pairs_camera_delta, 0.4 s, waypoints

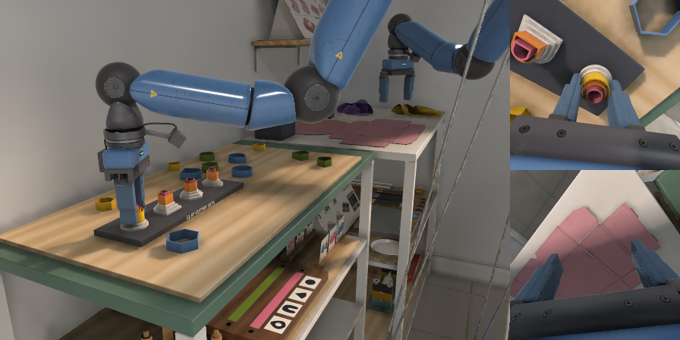R 462 -238 1438, 2 96 28, -89 15 -43, 94. L -218 75 783, 2 96 28, -5 28 -96, 37. Base. Camera 335, -2 -96 -28

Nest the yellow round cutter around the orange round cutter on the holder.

R: position x=+0 y=+0 z=+0 | L: position x=+0 y=+2 z=+1 rotation rx=+0.0 ry=+0.0 rz=+0.1 grip=+15 | base forward=+0 left=+0 turn_left=+0.0
